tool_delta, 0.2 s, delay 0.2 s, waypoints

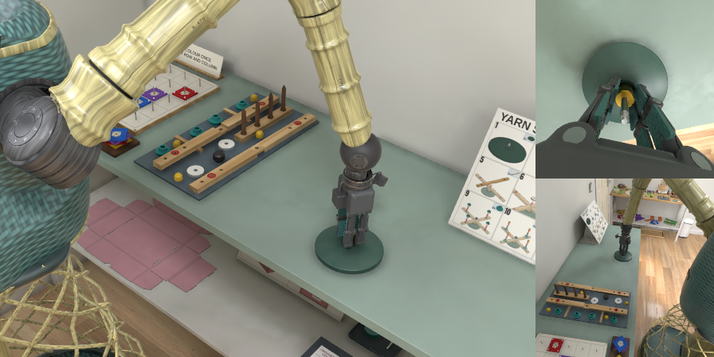R 214 1054 1202, 1 100 1, 29 1 -96, 26. Base. Camera 1109, 1 60 80, 100 -2 0

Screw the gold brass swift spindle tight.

R499500499500500501516 B500500500
